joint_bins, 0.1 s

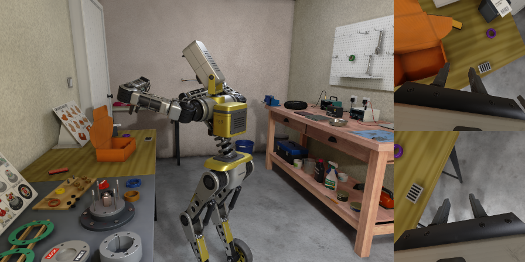R joints 106 32 -109 101 -108 67 -106, 541 -116 119, 50 0 -87, 0 -100 0, 45. L joints 117 48 -100 103 -97 85 -110, 521 235 239, 46 12 -88, 28 -96 2, 45. Torso joints 387. Base. Camera -903 1073 514, 69 -68 -24, -70 -71 -1

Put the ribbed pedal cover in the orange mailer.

128 128 128 128 128 128 128 105 136 132 129 120 133 138 124 103 128 128 128 128
